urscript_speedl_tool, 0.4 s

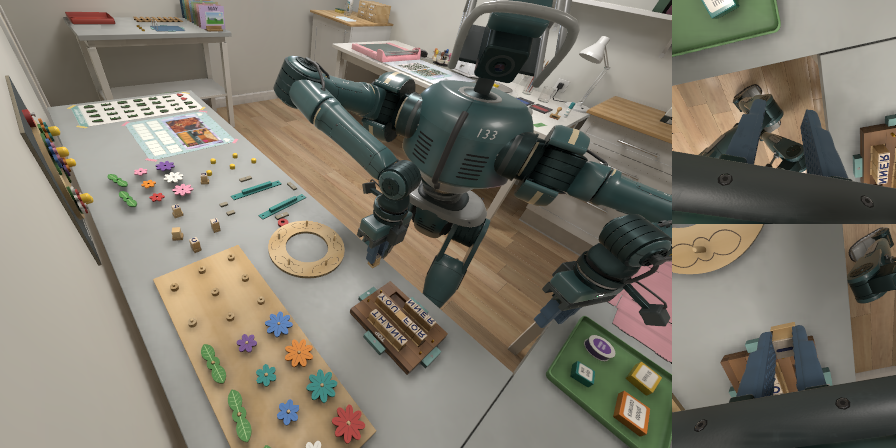R 157 510 479, 0 100 1, 78 0 62, 17. L 475 470 318, 0 100 -1, -97 0 -26, 34. Base. Camera 598, 9 66 74, 99 -13 0

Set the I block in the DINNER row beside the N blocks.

speedl(in_tool([-0.195, 0.017, 0.015, -0.01, 0.00, -0.05]), a=5) # right
rq_move(232) # right
speedl(in_tool([0.000, 0.000, 0.000, 0.00, 0.00, 0.00]), a=5) # left
rq_move(176) # left
set_base([0.000, 0.000, 0.000])
